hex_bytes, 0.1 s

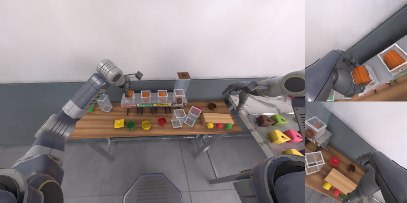R 370 375 325, 0 100 0, -4 0 100, 96, tips 15 -12 123, 21 106 124, 4 106 125, -13 107 122, -28 104 102. L -143 427 441, 0 100 -2, 4 -2 -100, 41, tips 15 -18 124, 23 -73 125, 6 -73 125, -10 -42 56, -22 -42 51. Base. Camera 1420, 0 76 65, 100 0 0

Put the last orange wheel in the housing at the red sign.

80080080080080080000080080080080080080080080080080080080080080080080080080680080080097080084E80D8067CC8068007D9807800800800800800800800800800
